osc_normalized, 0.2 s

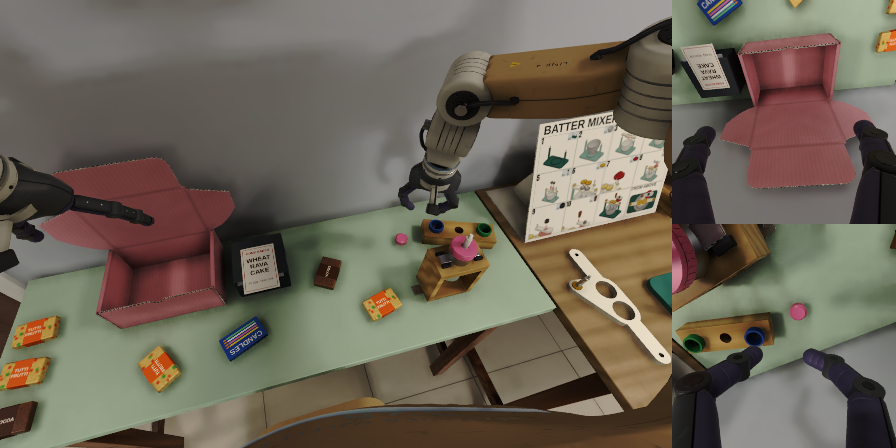R 470 -319 165, 16 -10 -98, 51 86 -1, 37, tips 0 -28 146, 0 26 146. L 437 250 332, 34 -2 -94, 7 100 0, 126, tips 0 75 146, 0 -74 147. Base. Camera 89 -19 691, 58 -16 -80, -26 -97 0

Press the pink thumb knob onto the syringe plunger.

[0.056, 0.075, -0.255, -0.051, -0.080, 0.002, 0.27, 0.000, 0.000, 0.000, 0.000, 0.000, 0.000, 0.000, 0.000, 0.000, 0.000, 0.000, 0.000, -1.00, 0.000, 0.000, 0.000, 0.000, 0.000, 0.000, 0.000, 0.000, 0.000]
